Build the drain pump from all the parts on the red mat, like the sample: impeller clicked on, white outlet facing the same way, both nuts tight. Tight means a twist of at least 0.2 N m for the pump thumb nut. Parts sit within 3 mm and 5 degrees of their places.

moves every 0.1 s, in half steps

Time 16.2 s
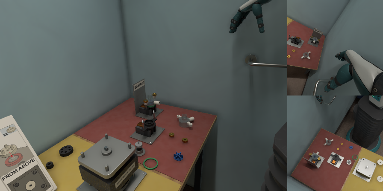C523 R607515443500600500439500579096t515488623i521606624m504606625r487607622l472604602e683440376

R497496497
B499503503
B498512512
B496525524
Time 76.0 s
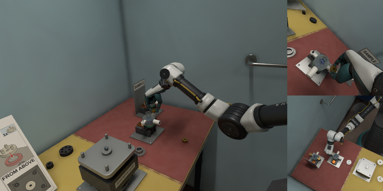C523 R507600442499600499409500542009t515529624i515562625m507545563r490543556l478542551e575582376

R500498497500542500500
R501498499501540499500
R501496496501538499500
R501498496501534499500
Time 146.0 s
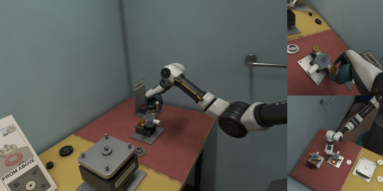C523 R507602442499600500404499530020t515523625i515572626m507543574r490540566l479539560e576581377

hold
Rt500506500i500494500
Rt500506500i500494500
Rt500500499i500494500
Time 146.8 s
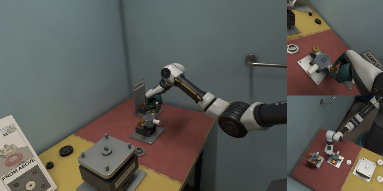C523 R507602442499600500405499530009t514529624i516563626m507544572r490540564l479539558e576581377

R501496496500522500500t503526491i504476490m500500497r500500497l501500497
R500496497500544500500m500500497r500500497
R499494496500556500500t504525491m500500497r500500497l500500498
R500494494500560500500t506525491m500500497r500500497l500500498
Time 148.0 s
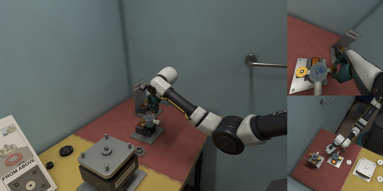C523 R507602442499600500458500591008t510531624i516562625m507544563r490541556l478541551e566587366

Rr500502499
Rt507514496i501487496r500501500
Rt500501500i500499500m501499500r500499500
Rt499498500i500502500
Rt500496500i500504500r500499500l500499500
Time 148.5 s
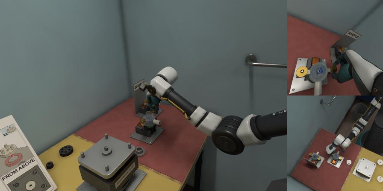C523 R507602442499600500458500591009t509530624i516563626m507544562r490541556l478541551e566587366

R501496499t501492500i499507500m500500503r500500502l500499501
Rt503492500i499508499m499499506r500499506l500499503
Rt504495501i499505500m499499509r500500505
Rt504499500r500500503l501499506
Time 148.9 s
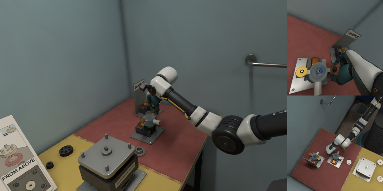C523 R507602442499600500458500591021t512522624i515572625m506543568r490540561l478540553e566587366

R500496497501486499500m500501505r500500502
R500496497501458499500t502501500m500500502r500500502
R503496497500432500500i500499500m500500502r500500502l500500502
R503496497500422500500m500500502r500500502l500500502
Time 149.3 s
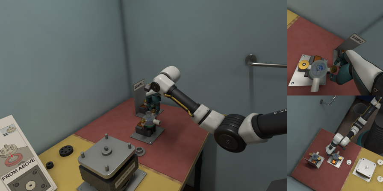C523 R507602442500600500437500578021t515522624i515572626m506543573r490540563l479539558e570586369

R501496499500418500500r500500502
R500496497499418501500m500501501r500500502
R500494497499432501500
R501494496500462503500r500500501
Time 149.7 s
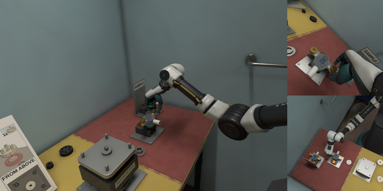C523 R507602442500600500406500535021t515522624i515572626m506543574r490540565l478539560e575581377

hold
hold
hold
Rt500505500i500494500
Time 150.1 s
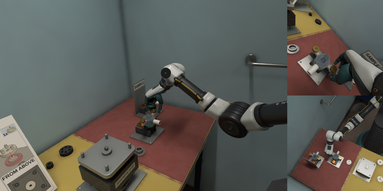C523 R507601442499600500404499530021t515522624i515572626m506543574r490540566l478539560e576581377

hold
Rt500505500i500494500
Rt500505500i500494500
Rt500504500i501494500
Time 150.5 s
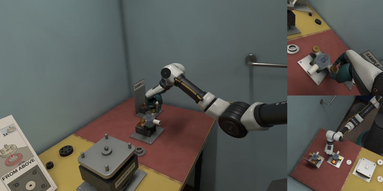C523 R507602442499600500405499530011t515528625i515565626m506543574r490540566l478539560e576581377

Rt500504500i501494500
Rt500504499i501494498
Rt501513496i502486495m500500498r500500498l500500498
Rt502522492i503478491m500500497r500500497l501500497
Rt503524491i504476490
R500496497500502500500t503524491m500500497r500500497l501501497
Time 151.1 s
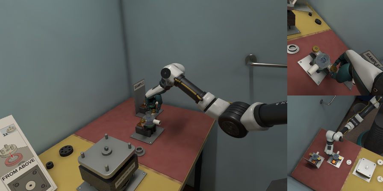C523 R507602442499600500404499530008t515530624i515563625m506544572r490540563l479539557e576581377

R500496497500522500500i504476491m500500497r500500497
R500496497501544499500m500500497l500500498
R500496497501558499500m500500497r500500497l500500498
R501496499500560500500
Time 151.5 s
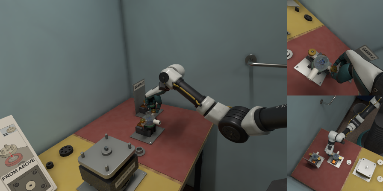C523 R507602442500600500414500552008t511530624i515562625m506544568r490540560l479540555e575584374

R503496500500560500500t509524492m500500497r500501497l500501498
R503496500500562500500
R504496499501562499500t511525492m500500497r500501498l500501498
R503496497501558499500
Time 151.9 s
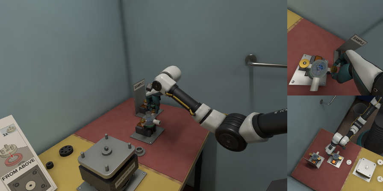C523 R507602442499600500443500582009t510530624i515562625m507544565r490541557l478541552e569587368

R503496497501540499500
Rt511525491i504478491m500501498r499501499l500501499
hold
hold
